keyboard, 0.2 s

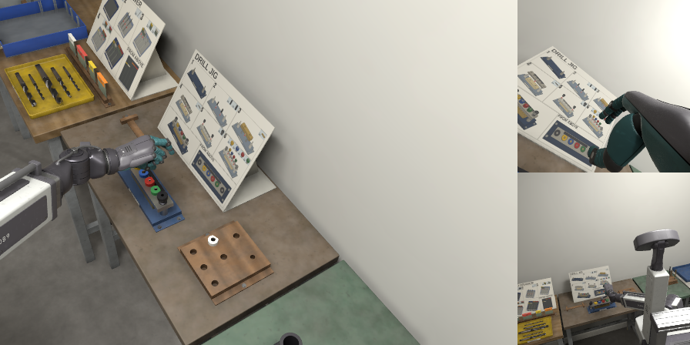R -183 914 899, 54 76 35, 67 -64 38, 49, tips 15 16 122, 24 80 123, 7 80 123, -8 31 79, -18 32 70. Base. Camera 1093, 6 72 69, 100 -9 0

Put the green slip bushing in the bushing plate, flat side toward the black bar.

> d2 r12 w4 i6 l8
